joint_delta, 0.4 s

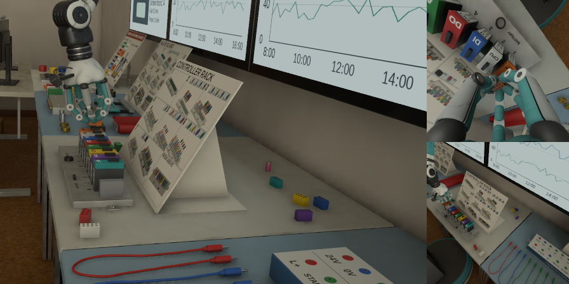R joints -36 77 136 10 -44 -53, 255 105 887, 23 1 -97, 16 99 5, 15, tips 0 -11 146, 17 -5 144, 8 14 144, -8 18 145, -12 -9 142. Torso joints 983. Base. Camera 124 -1185 1160, 32 92 -24, 95 -31 9

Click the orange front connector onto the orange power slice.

R502511490499499500486t500514492i485505491m491485490r507483490l508508494 B500500500
